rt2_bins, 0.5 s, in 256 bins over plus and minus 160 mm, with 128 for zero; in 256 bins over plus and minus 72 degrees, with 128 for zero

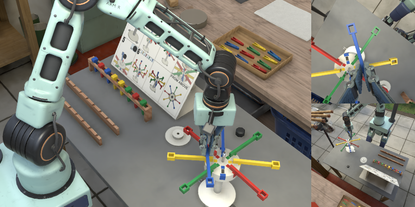R 422 -174 243, -1 1 -100, -81 59 1, 6. Base. Camera -121 -688 1152, 41 57 -71, 82 -58 0

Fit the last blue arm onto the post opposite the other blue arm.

0 141 89 115 127 128 121 255 128 128 128
